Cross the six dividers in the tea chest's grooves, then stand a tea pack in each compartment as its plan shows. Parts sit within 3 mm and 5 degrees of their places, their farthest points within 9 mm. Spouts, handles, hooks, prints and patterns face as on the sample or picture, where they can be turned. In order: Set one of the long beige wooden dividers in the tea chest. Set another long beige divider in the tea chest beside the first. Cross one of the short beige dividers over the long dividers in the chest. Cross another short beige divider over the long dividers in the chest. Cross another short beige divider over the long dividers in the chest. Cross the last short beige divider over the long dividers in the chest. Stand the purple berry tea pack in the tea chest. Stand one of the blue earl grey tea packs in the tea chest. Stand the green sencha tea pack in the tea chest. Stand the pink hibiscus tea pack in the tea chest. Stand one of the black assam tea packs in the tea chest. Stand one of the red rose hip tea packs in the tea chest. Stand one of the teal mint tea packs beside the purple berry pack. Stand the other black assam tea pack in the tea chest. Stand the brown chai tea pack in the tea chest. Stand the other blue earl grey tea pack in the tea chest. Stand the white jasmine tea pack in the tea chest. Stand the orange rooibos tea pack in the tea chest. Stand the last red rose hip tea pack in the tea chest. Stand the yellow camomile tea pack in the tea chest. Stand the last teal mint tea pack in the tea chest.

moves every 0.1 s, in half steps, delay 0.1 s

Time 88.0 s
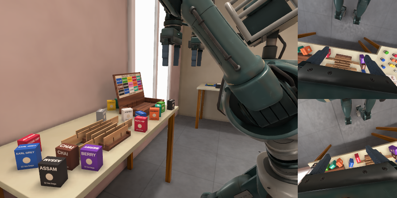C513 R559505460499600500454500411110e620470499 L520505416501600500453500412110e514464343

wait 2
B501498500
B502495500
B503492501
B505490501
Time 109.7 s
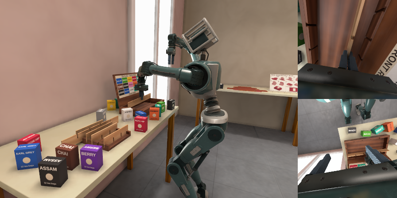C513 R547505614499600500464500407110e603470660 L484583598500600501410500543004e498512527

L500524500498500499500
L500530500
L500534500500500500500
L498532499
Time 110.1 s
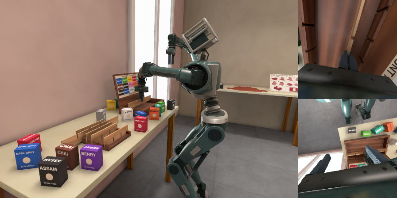C513 R547505614499600500464500407110e603470660 L484587599500600499410500543004e498515528

L498532499
L500532500
L500530500
L498524499
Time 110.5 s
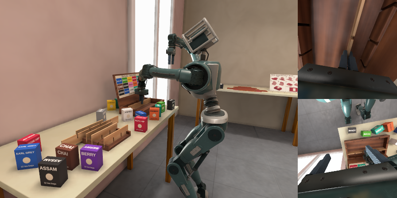C513 R547505614499600500464500407110e603470660 L484593599499600499410500543004e498518529

L498516499
hold
hold
L498512499500500500517
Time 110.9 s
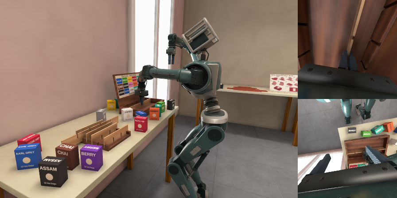C513 R547505614499600500464500407110e603470660 L484594599500600500410500543004e498518529

hold
hold
L500506500500500500500
L502494501
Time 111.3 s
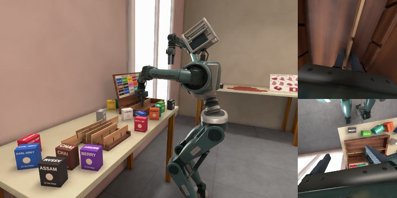C513 R547505614500600500464500407110e603470660 L483596598500600499410500543021e498519529

L502470501
L499442497
L492428477
L482430452e486448452
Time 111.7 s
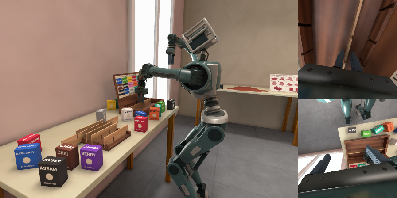C513 R547505614499600500464500407110e603470660 L483586597499600499410500543021e497513526

L473452425
L467474408
L462490399
L460496397
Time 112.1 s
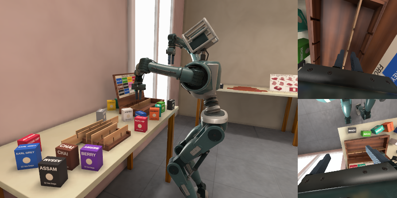C513 R547505614500600500464500407110e603470660 L476578578500600500410500543021e493506508

L464500398
L462500398498500499500
L462500399
L462500398
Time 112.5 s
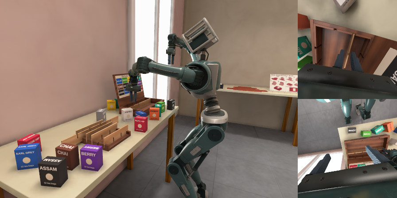C513 R547505614500600500464500407110e603470660 L468578557500600500410500543021e492506488

L462500398
L462500398
L463500400
L462500398e524500432
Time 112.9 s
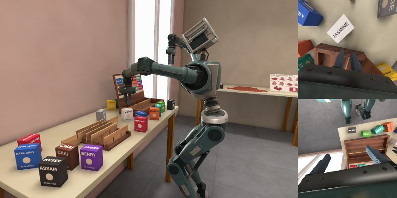C513 R547505614500600500464500407110e603470660 L460578535500600500410500543021e495507472

L461500395
L460498397
L462500398498502499500
L462500398
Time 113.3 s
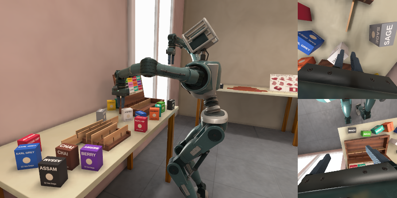C513 R547505614500600500464500407110e603470660 L451578512500600499410501544021e500509459

L463500400
L462500398
L462500399
L462500398499500502500e515502478
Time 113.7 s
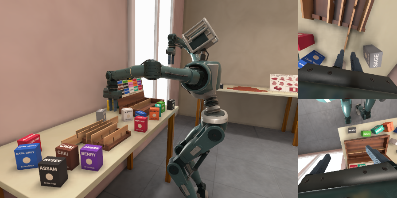C513 R547505614499600500464500407110e603470660 L443578491501600499410501544021e504511451

L462502398
L462502399
L463506402
L464510409
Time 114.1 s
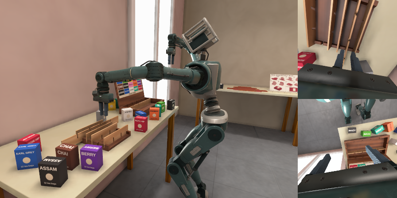C513 R547505614499600500464500407110e603470660 L435579469500600499410501544021e506513449

L476518435
L485524462
L493518484
L497510497
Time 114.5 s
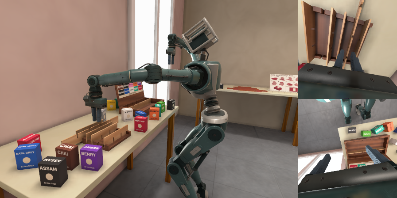C513 R547505614500600500464500407110e603470660 L431583459500600499410501544021e504516451

hold
hold
hold
L500506506500502500500
L498514510
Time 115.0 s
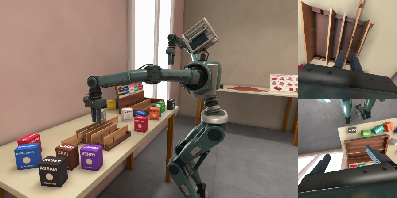C513 R547505614500600500464500407110e603470660 L431584459500600499410501544021e504516451

L498520510501502498500
L498522506
L499526504
L499530502
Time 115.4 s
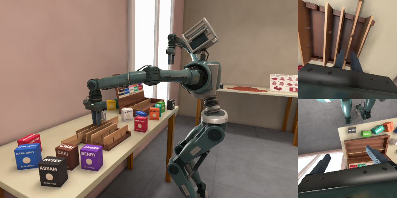C513 R547505614500600500464500407110e603470660 L431589461501600499411501545021e503518453

L500530500
L501526498
L500516500
hold
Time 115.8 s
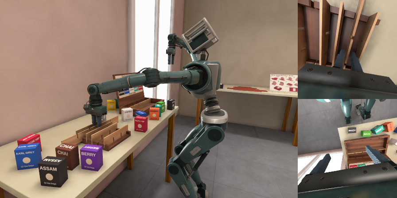C513 R547505614500600500464500407110e603470660 L431594461501600499411501545021e502520454

hold
L500500500500502500479
hold
hold
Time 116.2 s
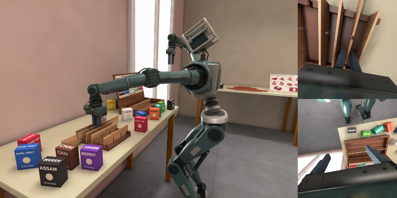C513 R547505614500600500464500407110e603470660 L431594461501600499411501546008e502520454

hold
hold
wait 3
L500486500
L500468500
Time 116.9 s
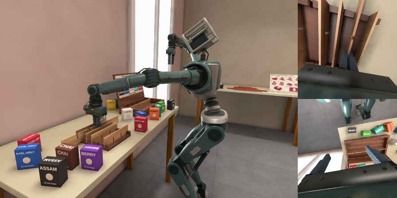C513 R547505614500600500464500407110e603470660 L431594461501600499411501546004e502520453

L502446501
L504430506
L511418521500498500500
L520414542
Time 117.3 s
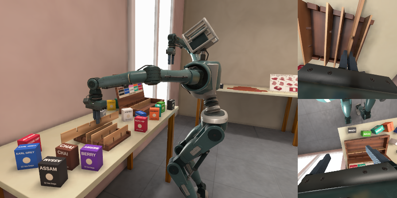C513 R547505614500600500464500407110e603470660 L431582462501600499411501546004e504514451

L533428564e516462487
L543448579
L547468591
L549484596
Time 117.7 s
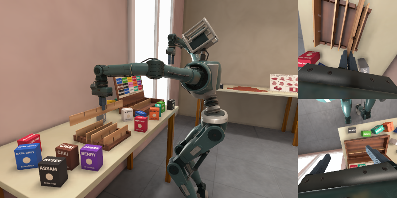C513 R547505614500600500464500407110e603470660 L439568476500600499411501545004e507508448

L549494596
L548498598
L548500598503500499500e488486521
L550502599
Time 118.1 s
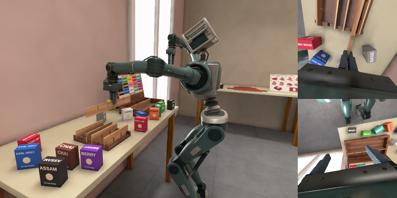C513 R547505614500600500464500407110e603470660 L449566497500600499411501545004e506506451

L549500596501498498500
L550500599
L550500599
L551500597
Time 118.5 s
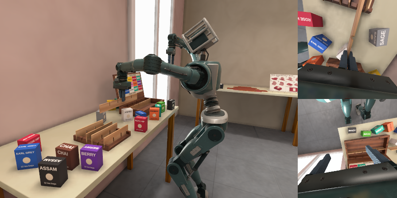C513 R547505614500600500464500407110e603470660 L460566518501600499410501544004e501503459

L549500596503500499500e477484553
L549502596e479480560
L549502596
L548500598
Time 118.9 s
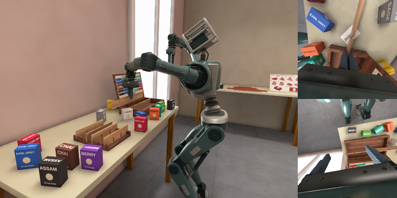C513 R547505614500600500464500407110e603470660 L471566539501600500410501544004e497500472

L549498596
L549500596
L547500595
L547502595
